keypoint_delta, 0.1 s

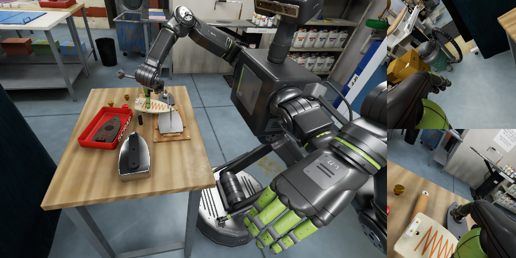R -165 465 748, -7 98 17, 5 -17 98, 96, tips 15 -10 124, 24 103 125, 6 103 125, -10 40 66, -21 39 60. L 164 308 154, -1 100 0, 89 1 45, 96, tips 15 12 123, 21 -106 124, 4 -106 125, -13 -107 122, -28 -104 102. Base. Camera 1406, 4 65 76, 100 -6 0

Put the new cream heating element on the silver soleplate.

R500512500500499499499500499t500500500i500500500m500500500r500500500l500499500 L500500500500500500500500500 B500500500
